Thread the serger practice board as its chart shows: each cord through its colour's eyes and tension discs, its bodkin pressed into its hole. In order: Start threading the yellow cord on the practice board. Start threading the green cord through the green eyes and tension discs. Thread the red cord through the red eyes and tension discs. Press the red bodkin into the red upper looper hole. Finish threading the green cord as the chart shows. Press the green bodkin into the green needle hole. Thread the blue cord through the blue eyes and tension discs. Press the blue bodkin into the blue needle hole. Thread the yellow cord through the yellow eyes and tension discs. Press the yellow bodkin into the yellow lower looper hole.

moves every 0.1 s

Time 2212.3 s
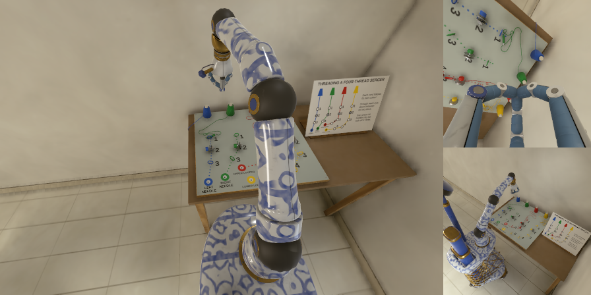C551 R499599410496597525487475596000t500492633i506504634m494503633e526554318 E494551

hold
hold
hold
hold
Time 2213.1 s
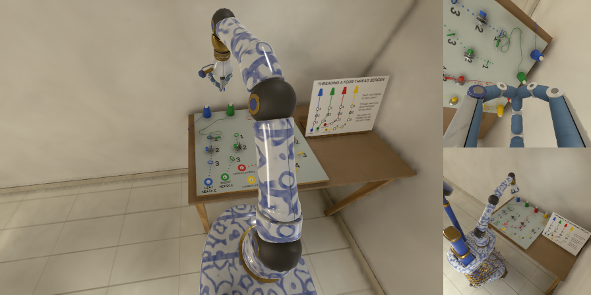C551 R499599410496597525487475596000t500492633i506504634m494503633e526554318 E494551

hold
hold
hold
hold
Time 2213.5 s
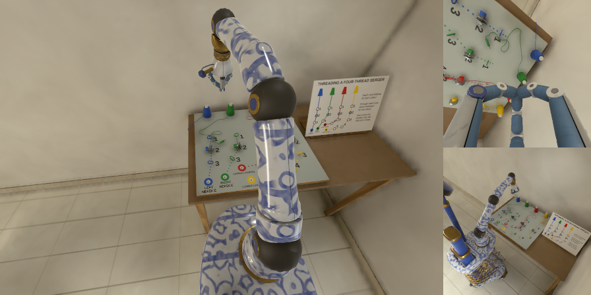C551 R499599410496597525487475596000t500492633i506504634m494503633e526554318 E494551

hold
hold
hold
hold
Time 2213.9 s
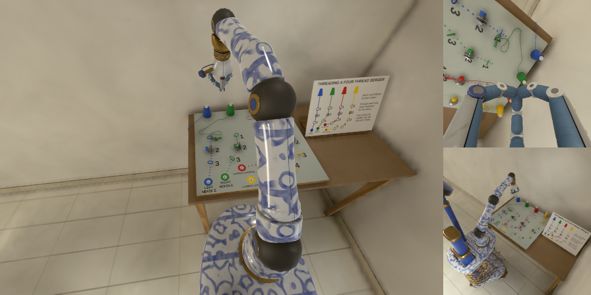C551 R499599410496597525487475596000t500492633i506504634m494503633e526554318 E494551

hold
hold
Rt500504498
hold
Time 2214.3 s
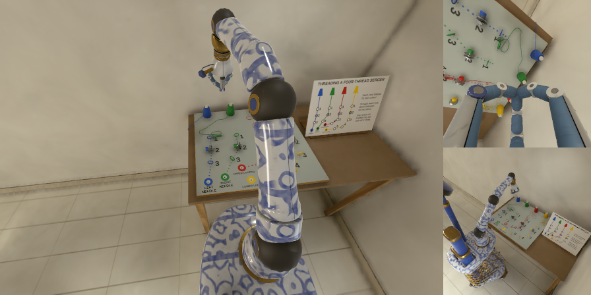C551 R499599410496597525487475596000t500492633i506504634m494503633e526554318 E494551

hold
hold
hold
hold
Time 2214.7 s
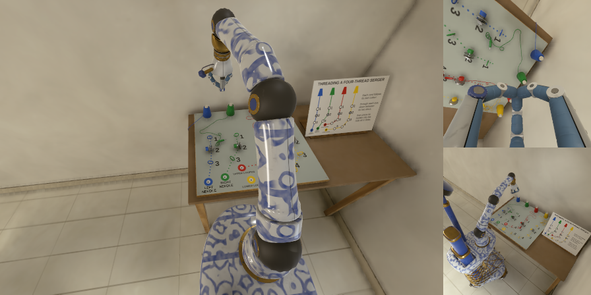C551 R499599410496597525487475596000t500492634i506504634m494504633e526554318 E494551

hold
hold
hold
hold
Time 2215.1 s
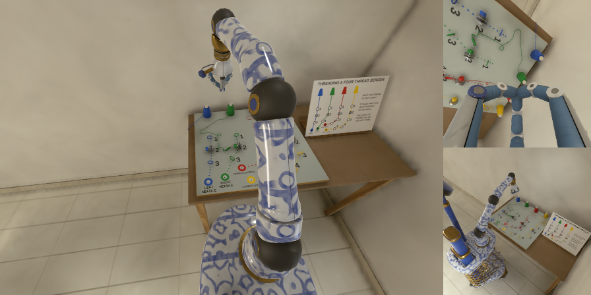C551 R499599410496597525487475596000t500492634i506504634m494504633e526554318 E494551

hold
hold
hold
hold
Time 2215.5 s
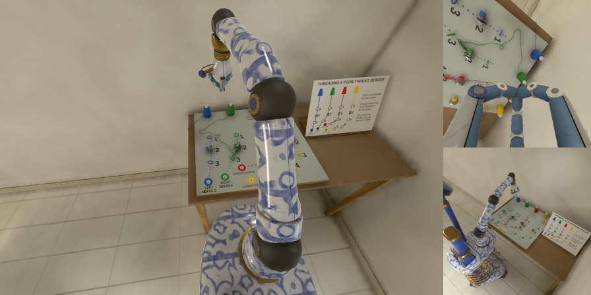C551 R499599410496597525487475596000t500492634i506504634m494504633e526554318 E494551

hold
hold
hold
hold
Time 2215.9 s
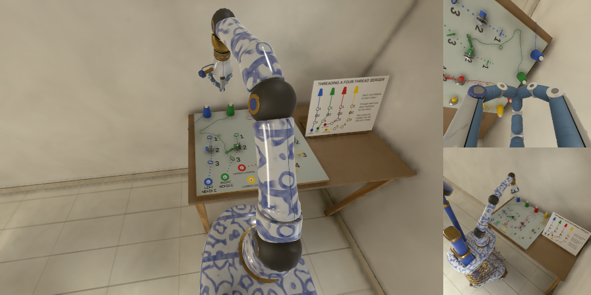C551 R499599410496597525487475596000t500492634i506504634m494504633e526554318 E494551

hold
hold
Ri498496497
hold
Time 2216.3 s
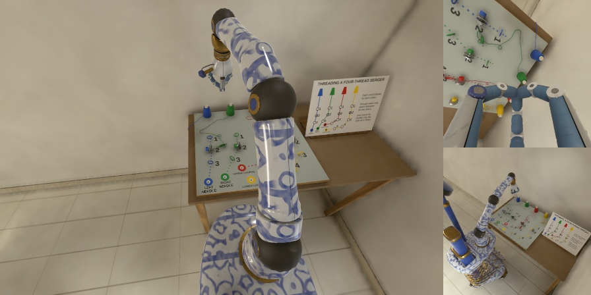C551 R499599410496597525487475596000t500492634i507504634m494504633e526554318 E494551

hold
R500501500
R497509501500497499500t500501498i499497497m501499498
R493519503499494498500t500495498i505501498m495503499
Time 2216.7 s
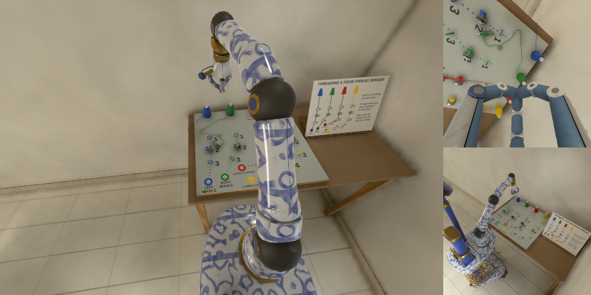C551 R498602411497597525484475596000t500492633i507503633m493504632e526554319 E494551

R489530504498490498500t500489499i510504499m489506500
R486539506497487497500t500489500i511505500m488507501
R484545506497485497500m492505501
R482549507497484497500i503503500m497502500
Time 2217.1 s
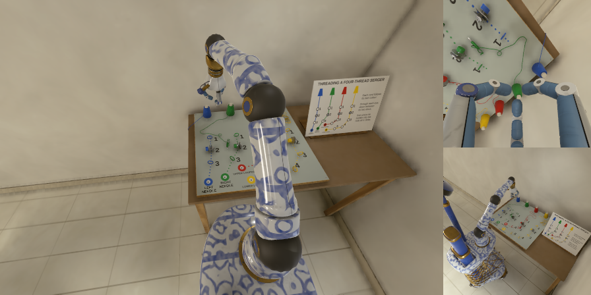C551 R492620413496598519464481591023t500481633i518508632m482510633e524559324 E494551

R482550507497484497500i500501500
R483551507497484497500t500501500m501499500
R483551506497485498500t500501500e494528519
R483550506497485498500e493532519
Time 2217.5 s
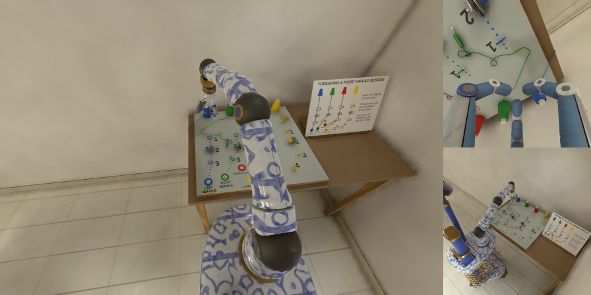C551 R484643416497599513443488581023t500481633i517509632m483510633e520571333 E494551

R485548506498486498500i499500500
R487545505499488499500m501500500
R491536503499491499500t500501500
R494526502499494499500i499500500
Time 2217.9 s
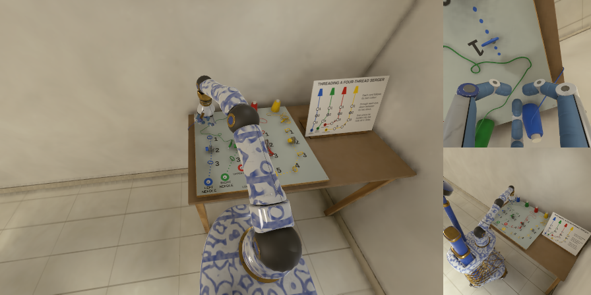C551 R479660417497600509430491571021t500482633i516509632m484510633e516584339 E494551

R497514501
hold
hold
hold
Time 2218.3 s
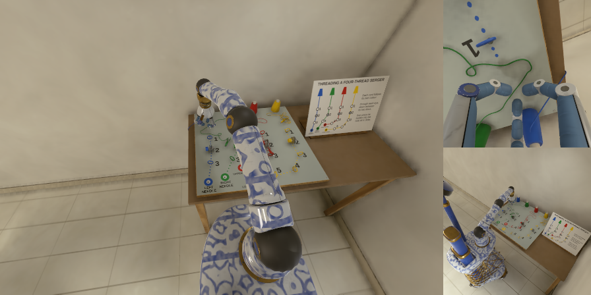C551 R479663418497600509429491570021t500482633i516509632m484509633e515586340 E494551

hold
hold
hold
hold
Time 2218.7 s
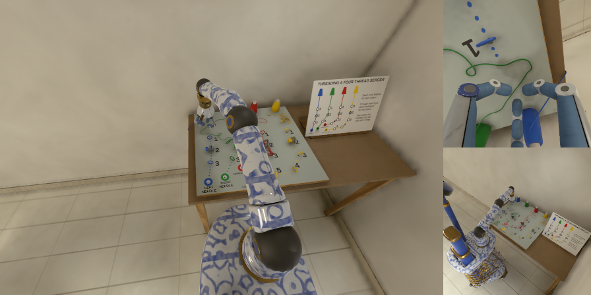C551 R479663418497600509429491570021t500482633i516509632m484509633e515586340 E494551

hold
hold
R499504503
R498509505
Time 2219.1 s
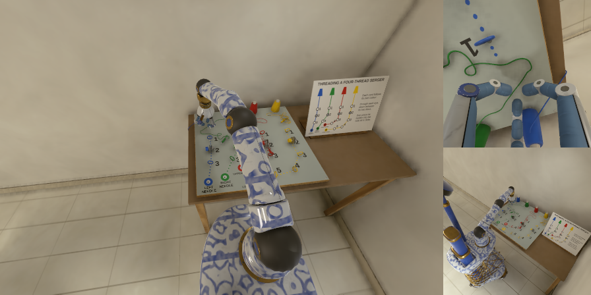C551 R479664419497600509429491570021t500482633i516509632m484509633e515587340 E494551

R498513506
R498513505
R498513504
R499511503
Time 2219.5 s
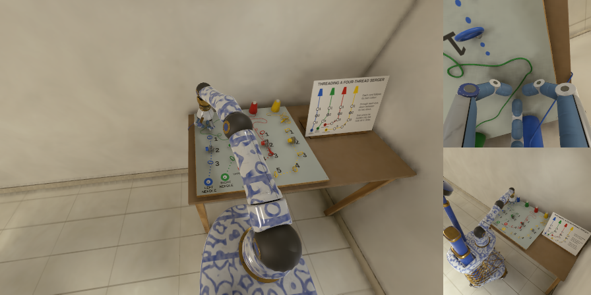C551 R478670421497600509429492570020t500482633i516509632m484509633e513594342 E494551

R500508502
R500506501
hold
hold
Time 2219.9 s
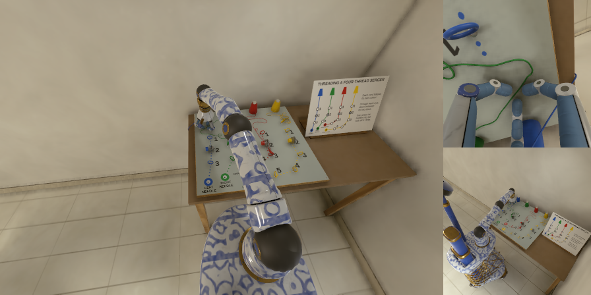C551 R478671421497600509429491570020t500482632i516509632m484509633e512596342 E494551

hold
hold
R500501500
R500502500
